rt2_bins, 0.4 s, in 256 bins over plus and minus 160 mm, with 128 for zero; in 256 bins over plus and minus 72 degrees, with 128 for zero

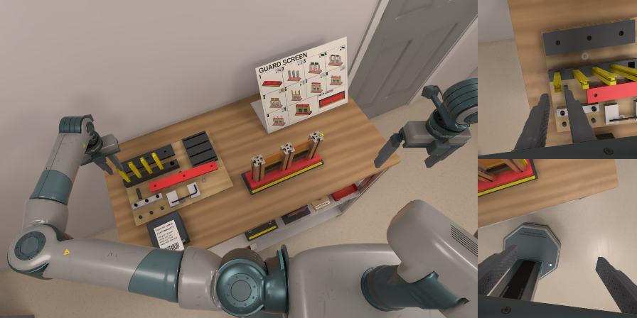R 380 -202 379, 0 0 -100, 0 -100 0, 128. L 463 704 177, 0 0 -100, 41 -91 0, 26. Base. Camera 25 229 1084, 46 3 -89, 1 -100 -3

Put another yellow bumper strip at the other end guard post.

0 128 128 128 128 128 128 0 129 126 129 128 128 128 204 128 128 128
